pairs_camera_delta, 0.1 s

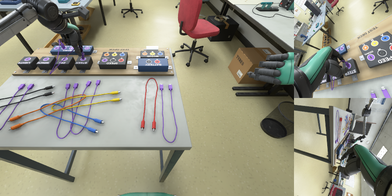R 342 -78 409, -21 -26 94, -97 20 -16, 12, tips 15 27 124, 15 66 125, 7 43 74, -10 40 66, -21 39 60. L -290 -203 572, -1 65 76, 16 75 -64, 8, tips 15 -30 124, 15 -63 125, 6 -44 74, -10 -40 66, -21 -39 59. Base. Head 0 40. Camera 399, 0 -64 -77

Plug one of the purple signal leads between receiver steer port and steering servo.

R: position x=+0 y=+0 z=+0 thumb thumb_x=+0 thumb_y=+0 thumb_z=+0 index index_x=+0 index_y=+0 index_z=+0 middle middle_x=-1 middle_y=+0 middle_z=+0 ring ring_x=+0 ring_y=-1 ring_z=+0 little little_x=+0 little_y=+0 little_z=+0 | L: position x=+2 y=-1 z=+1 grip=-1 thumb thumb_x=+0 thumb_y=-2 thumb_z=+0 index index_x=+0 index_y=+1 index_z=+0 middle middle_x=+0 middle_y=+0 middle_z=+1 ring ring_x=+0 ring_y=+0 ring_z=+0 little little_x=+0 little_y=+0 little_z=+0 | base forward=+0 left=+0 turn_left=+0.0 | head pan=+0.2 tilt=-0.1
